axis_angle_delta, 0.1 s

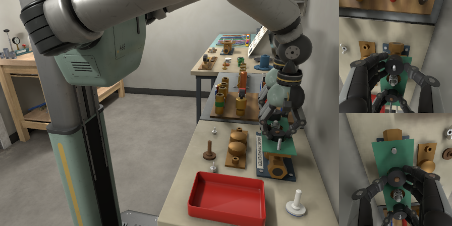R 584 -26 98, -3 1 -100, -100 0 3, 39, tips 0 -26 144, 23 24 146, 0 30 147, -23 24 146. L 584 104 105, -3 0 -100, 100 0 -3, 39, tips 0 27 144, 23 -24 145, 0 -30 146, -23 -24 145. Base. Camera 483 -725 468, -28 86 -42, 96 28 -5

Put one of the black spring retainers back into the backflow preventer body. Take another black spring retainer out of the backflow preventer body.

right position: 0.0 0.1 1.1; gripper: 2.4; thumb: 0.0 0.6 -0.1; index: 0.0 -0.2 0.0; middle: 0.0 -0.9 -0.1; ring: 0.0 -0.2 0.0
left position: 0.0 0.0 0.0; gripper: 2.4; thumb: 0.0 -0.6 -0.1; index: 0.0 0.1 0.0; middle: 0.0 0.9 -0.1; ring: 0.0 0.1 0.0
base: 0.0 0.0 0.0
